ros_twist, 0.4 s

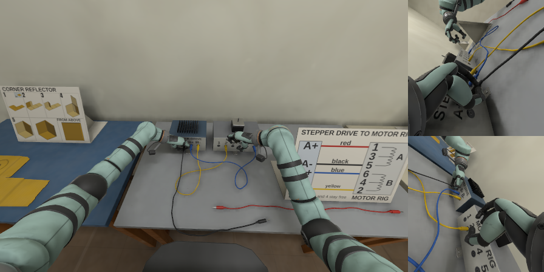R 523 -114 117, 19 23 -96, 59 75 30, 14, tips 14 21 91, 14 58 92, 5 37 62. L 559 120 38, 18 -29 -94, -1 95 -30, 1, tips 16 -29 90, 16 -47 91, 5 -38 53. Base. Camera 105 3 599, 70 3 -71, 4 -100 0

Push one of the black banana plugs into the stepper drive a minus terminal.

right_twist: {linear: {x: -0.001, y: 0.000, z: 0.000}, angular: {x: 0.00, y: 0.00, z: 0.00}}
right_gripper: {position: 0.014}
right_thumb: {thumb_x: 0.000, thumb_y: 0.000, thumb_z: 0.000}
right_index: {index_x: 0.000, index_y: 0.000, index_z: 0.000}
right_middle: {middle_x: 0.000, middle_y: 0.000, middle_z: 0.000}
left_twist: {linear: {x: 0.034, y: 0.000, z: 0.002}, angular: {x: 0.02, y: -0.31, z: 0.08}}
left_gripper: {position: 0.000}
left_thumb: {thumb_x: 0.000, thumb_y: 0.000, thumb_z: 0.000}
left_index: {index_x: 0.000, index_y: 0.000, index_z: 0.000}
left_middle: {middle_x: 0.000, middle_y: 0.000, middle_z: 0.000}
cmd_vel: {linear: {x: -0.001, y: 0.000}, angular: {z: 0.001}}
